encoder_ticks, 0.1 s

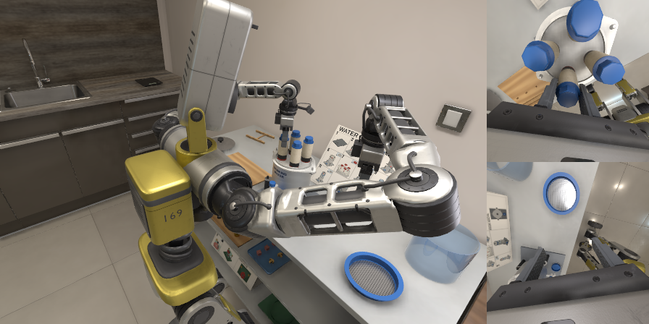R joints 137 53 -117 105 -61 96 107, 398 -255 353, 0 0 -100, -87 -50 0, 88. L joints 103 32 -89 88 -80 98 14, 479 137 282, 0 1 -100, -68 -73 -1, 39. Torso joints 415. Base. Camera -202 -550 767, 49 70 -53, 83 -56 3
3605,2653,722,3240,1349,3136,3262,88,3218,2411,1032,3049,1143,3166,2205,39,415,0,0,2048

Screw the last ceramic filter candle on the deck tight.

3605,2652,723,3239,1350,3137,3262,88,3211,2415,1044,3051,1138,3168,1869,29,415,0,0,2048
